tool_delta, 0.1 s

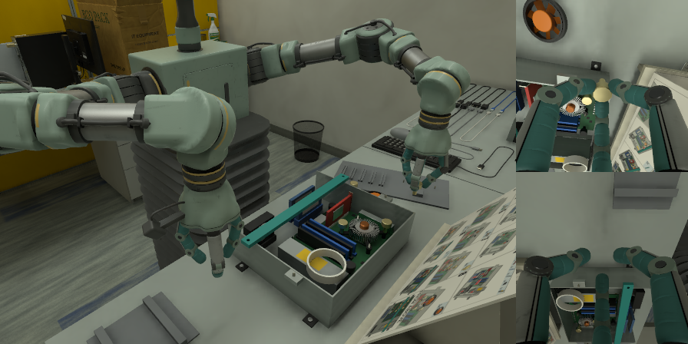R -79 400 400, 0 100 0, -26 0 97, 32, tips 0 -24 147, 21 12 147, -21 12 147. L 373 443 681, 0 100 0, 100 0 -10, 18, tips 0 17 146, 15 -8 146, -14 -8 146. Base. Camera 587, -1 51 86, 100 2 0

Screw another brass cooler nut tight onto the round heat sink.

R500500500500500500499t500500500i500500500m500500500 L455452500500500465485t500484492i480511487m519510488 B500500500
